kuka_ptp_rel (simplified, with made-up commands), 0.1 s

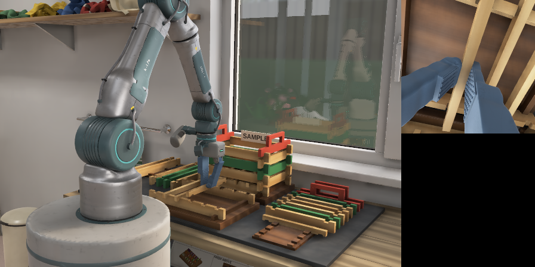R joints -22 25 128 0 28 3, 416 153 95, 0 0 -100, -32 95 0, 11. Torso joints 200. Base. Camera -356 -987 526, 54 82 -18, 84 -55 1

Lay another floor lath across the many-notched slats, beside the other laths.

PTP_REL {A1 0.04, A2 -0.08, A3 0.28, A4 0.31, A5 -0.41, A6 -0.50}
GRIP(0.0)
